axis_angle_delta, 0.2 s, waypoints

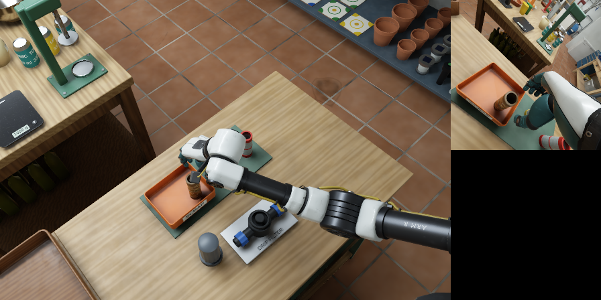R 622 -505 1003, 2 0 -100, 81 -59 1, 58, tips 15 10 124, 21 83 126, 4 84 125, -13 84 121, -28 86 109. Base. Camera 472 69 2012, 6 -53 -84, -100 -3 -5

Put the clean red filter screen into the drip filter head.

position: -3.6 -3.6 0.0; rotation: 0.05 0.12 -0.99 3.3; gripper: 5.8; thumb: 0.0 0.0 0.1; index: 0.0 0.0 0.0; middle: 0.0 0.0 0.0; ring: 0.0 0.0 0.0
base: 0.0 0.0 0.0
